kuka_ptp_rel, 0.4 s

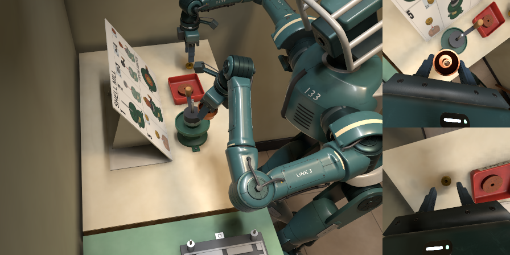R joints 68 89 -62 111 -88 94 -160, 362 -447 886, 1 0 -100, -3 100 0, 49. L joints 90 18 -62 115 -96 99 47, 380 -24 1017, 27 -30 -91, -74 -68 0, 57. Torso joints 291. Base. Camera 581 836 1894, -12 -67 -73, -99 17 0

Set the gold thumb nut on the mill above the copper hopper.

L: PTP_REL {A1 1.92, A2 -6.77, A3 -1.92, A4 -5.88, A5 -1.66, A6 -0.75, A7 1.12}
L: GRIP(43.0)
